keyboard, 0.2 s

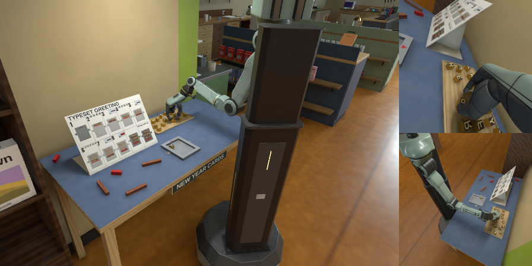R -143 783 1503, -5 100 -1, -97 -5 -23, 17, tips 20 31 149, 20 82 150, 8 52 89, -13 48 80. Base. Camera 835, 2 51 86, 100 -4 0

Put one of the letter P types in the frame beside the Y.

> d1 w7 q1 x1
